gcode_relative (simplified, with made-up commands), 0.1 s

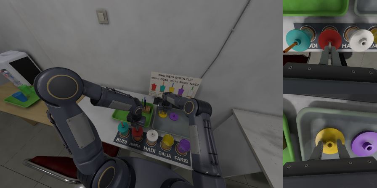R 611 -36 30, 0 0 -100, 17 -99 0, 36. L 339 134 179, 0 0 -100, -9 -100 0, 6. Base. Camera 53 23 789, 69 19 -70, 27 -96 0

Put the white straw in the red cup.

T1 G91 G1 X-0.4 Y-0.2 Z-0.4
T2 G91 G1 X0.2 Y-0.3 Z-1.5 A0.0 B0.0 C0.0 S0.5
